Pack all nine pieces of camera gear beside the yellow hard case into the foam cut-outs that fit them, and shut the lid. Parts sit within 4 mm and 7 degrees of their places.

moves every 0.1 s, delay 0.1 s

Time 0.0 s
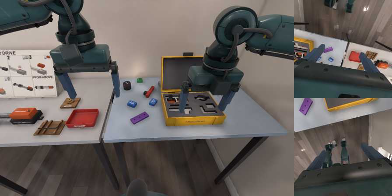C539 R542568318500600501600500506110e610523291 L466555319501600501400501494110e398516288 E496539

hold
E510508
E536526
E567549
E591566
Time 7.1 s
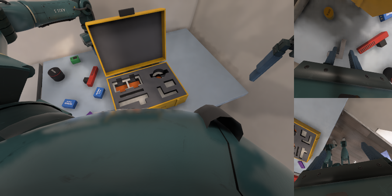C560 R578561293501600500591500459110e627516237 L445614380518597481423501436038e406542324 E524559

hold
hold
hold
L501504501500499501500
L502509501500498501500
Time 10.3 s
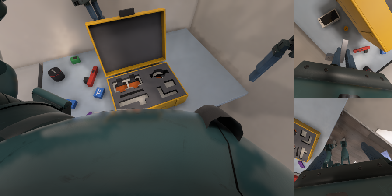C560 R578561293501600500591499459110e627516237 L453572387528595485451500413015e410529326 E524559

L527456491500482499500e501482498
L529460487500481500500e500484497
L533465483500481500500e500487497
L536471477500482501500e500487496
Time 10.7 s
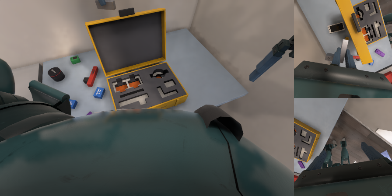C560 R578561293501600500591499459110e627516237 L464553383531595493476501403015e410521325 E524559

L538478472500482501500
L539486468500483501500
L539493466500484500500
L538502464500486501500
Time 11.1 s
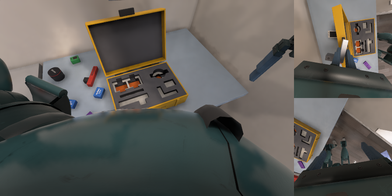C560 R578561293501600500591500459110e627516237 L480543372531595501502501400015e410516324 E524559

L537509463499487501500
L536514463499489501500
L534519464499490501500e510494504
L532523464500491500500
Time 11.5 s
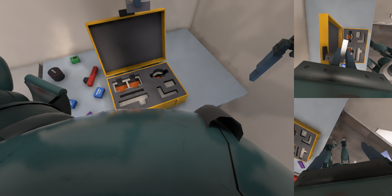C560 R578561293501600500591500459110e627516237 L496546356528596507521501402015e414515325 E524559

L530525464500492500500
L528529464499494501500
L527531466499495501500
L526534468500496500500
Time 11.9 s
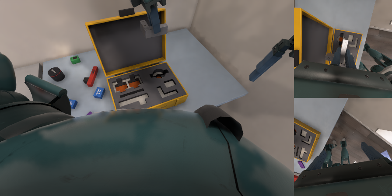C560 R578561293501600500591499459110e627516237 L509557341526596509532500405015e420513328 E524559

L523537469500496500500e525502509
L520541472e526505509
L517544476499499500500e526509509
L513548481
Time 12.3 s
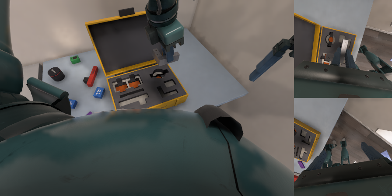C560 R578561293501600500591499459110e627516237 L518571329525596511537500407015e431514332 E524559

L509549484
L505544489
L503536493500501500500
L501527497
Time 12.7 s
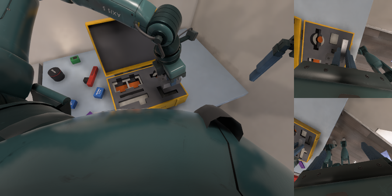C560 R578561293501600500591499459110e627516237 L524593321525596510538500407015e440522336 E524559

L500519498
L500511499
L500506500
L500503501
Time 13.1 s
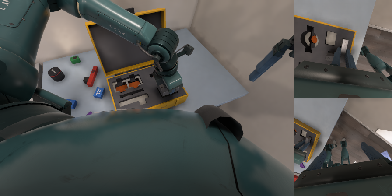C560 R578561293501600500591500459110e627516237 L524602320525596509537500407015e442528337 E524559

hold
L500500500
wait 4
L500501500500501501500
L501502501
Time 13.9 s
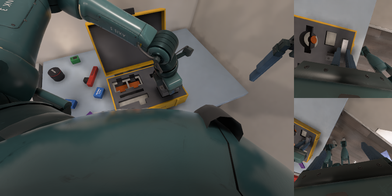C560 R578561293501600500591500459110e627516237 L524603320525596510537500407015e442528337 E524559

L501503501
L500503500
L500504499
L500505499
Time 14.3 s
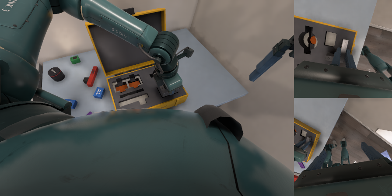C560 R578561293501600500591500459110e627516237 L525605321524597509536500407015e443529337 E524559

L500506500
L500507500
L500505500e502500500
L500502500e502497500
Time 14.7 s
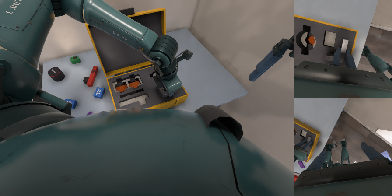C560 R578561293501600500591500459110e627516237 L525607320524597509536500407015e444531338 E524559

L500500500
hold
hold
hold
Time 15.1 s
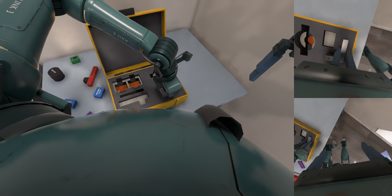C560 R578561293501600500591499459110e627516237 L525608320524597509536500407015e444530338 E524559

L500500500500500500510
L500500500500500500509
hold
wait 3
L500493500
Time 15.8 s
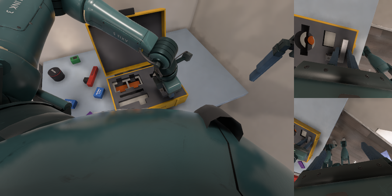C560 R578561293501600500591500459110e627516237 L525608320524597509536500407024e444530338 E524559

L499486501499500501528
L494483504498502504500
L486485507497505507500
L470491509498508506500
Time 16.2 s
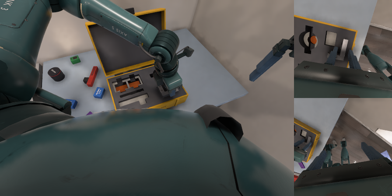C560 R578561293501600500591500459110e627516237 L524603321522597508535499406039e443527337 E524559

L455497510500509502500
L447501509501508497500
L446502508501506494500e431506474
L447502506502504493500
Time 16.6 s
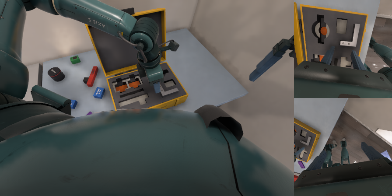C560 R578561293501600500591500459110e627516237 L510601325519598505525500403052e424527333 E524559

L448501504502503491500
L448500503502501490500
L447499502502500490500
L447497501502499489500
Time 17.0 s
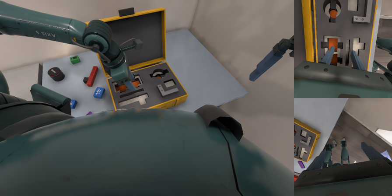C560 R578561293501600500591500459110e627516237 L484601327533594507520500402052e394532313 E524559

L447495500502499488500
L448493500503498487500e471522411
L448492501503498487500e484522416
L448491502503499487500e495521427
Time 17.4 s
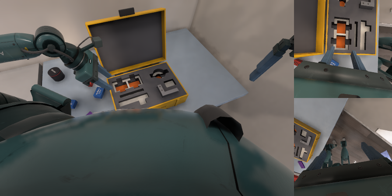C560 R578561293501600500591500459110e627516237 L462599328549587511522500402052e375542277 E524559

L448490504503500487500e502520441
L450488508503503486500e505518463
L454486513503506486500e504514486
L466487520502511490500e500506516
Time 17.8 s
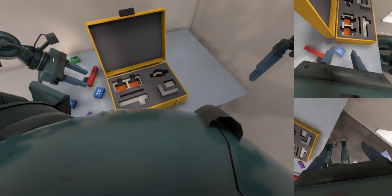C560 R578561293501600500591500459110e627516237 L439595329565574515522500402052e375551252 E524559

L480489525501516493500e498500540
L494492527500519497500
L502495527500519499500
L509498526500519501500
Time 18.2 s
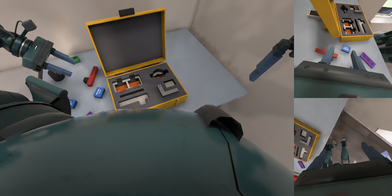C560 R578561293501600500591500459110e627516237 L429590339575566501501501400052e375551264 E524559

L513500525500519501500
L515502525500518501500
L517503525501518502500
L519505524501519502500
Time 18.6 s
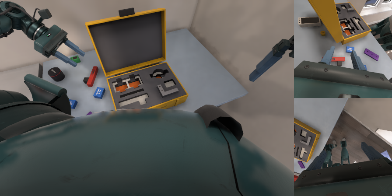C560 R578561293501600500591499459110e627516237 L434589350572566480473501404052e378541288 E524559

L521507524500519501500e532482554
L523508524500518501500
L525510524501518501500
L527512525501519501500
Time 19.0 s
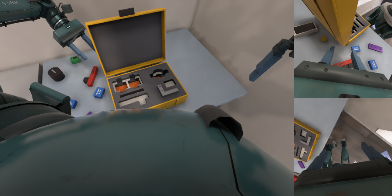C560 R578561293501600500591499459110e627516237 L443592360563568461447500415052e392533311 E524559

L530515524501518501500
L536520523501515501500
L540525519502511501500
L541530510502502501500
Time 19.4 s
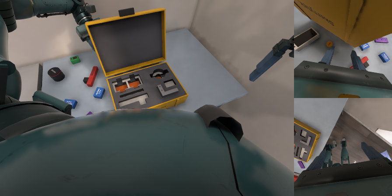C560 R578561293501600500591499459110e627516237 L456598370550569448427501431052e415536329 E524559

L538532502501492501500
L527527496501488501500
L517518493501488501500
L508511494501490501500
